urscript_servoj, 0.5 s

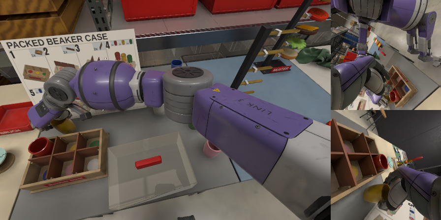R joints 96 -14 -88 59 79 -40 -56, 482 308 77, 45 21 -87, -42 91 0, 46, tips 15 16 124, 23 77 125, 6 77 125, -10 41 62. L joints 93 131 -68 129 143 -69 -111, 241 375 258, 38 2 -92, 6 100 5, 13, tips 15 -33 124, 23 -60 125, 6 -61 125, -10 -40 66. Torso joints 426. Base. Head -10 54. Camera 160 -13 498, 58 -10 -81, -17 -98 0
servoj([1.6768, -0.2454, -1.5436, 1.0312, 1.3708, -0.6994, -0.9726]) # right
rq_move(132) # right
set_thumb([0.015, 0.016, 0.124]) # right
set_index([0.023, 0.077, 0.125]) # right
set_middle([0.006, 0.077, 0.125]) # right
set_ring([-0.010, 0.041, 0.062]) # right
servoj([1.6156, 2.2932, -1.1783, 2.2493, 2.5024, -1.2119, -1.9380]) # left
rq_move(221) # left
set_thumb([0.015, -0.033, 0.124]) # left
set_index([0.023, -0.060, 0.125]) # left
set_middle([0.006, -0.061, 0.125]) # left
set_ring([-0.010, -0.040, 0.066]) # left
set_torso([0.426])
set_base([0.000, 0.000, 0.0000])
set_head([-0.1759, 0.9429])

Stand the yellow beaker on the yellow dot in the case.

servoj([1.7461, -0.2238, -1.5056, 1.1146, 1.3615, -0.7631, -0.8935]) # right
rq_move(172) # right
set_thumb([0.015, 0.028, 0.123]) # right
set_index([0.023, 0.069, 0.125]) # right
set_middle([0.007, 0.071, 0.123]) # right
set_ring([-0.010, 0.042, 0.058]) # right
rq_move(220) # left
set_ring([-0.010, -0.041, 0.065]) # left
